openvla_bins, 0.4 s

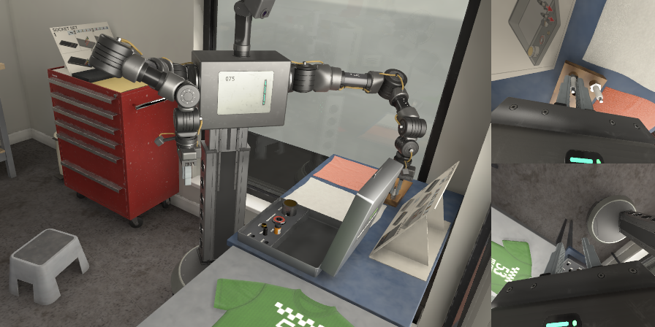R -195 49 1378, -6 89 45, -29 -45 84, 34. L 621 115 1743, -6 89 46, -91 -24 34, 11. Base. Camera 916, 7 -89 -45

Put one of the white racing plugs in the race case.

128 128 128 128 128 128 78 129 112 119 128 128 128 14 128 128 128
